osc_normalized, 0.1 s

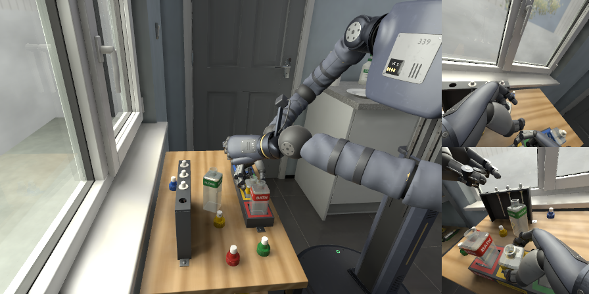R 473 -114 64, 11 73 -68, 99 -14 0, 45, tips 15 15 124, 24 75 125, 7 75 125, -10 43 56, -22 41 51. L 548 -81 230, -18 -80 -57, -97 22 0, 19, tips 15 -23 125, 15 -71 125, 6 -43 74, -10 -40 66, -22 -39 60. Camera 776 546 556, -25 -86 -44, -97 26 3

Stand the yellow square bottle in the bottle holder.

[0.000, 0.000, 0.000, 0.004, 0.009, -0.007, 0.03, 0.000, -0.021, 0.000, 0.001, 0.013, 0.000, 0.001, 0.013, 0.001, 0.000, 0.000, 0.000, 0.000, 0.000, 0.000, 0.030, 0.007, -0.009, 0.000, 0.001, 0.093, 0.52, 0.000, 0.000, 0.000, 0.000, -0.006, 0.000, 0.000, 0.000, 0.000, 0.000, 0.000, 0.000, 0.000, 0.000, 0.000]
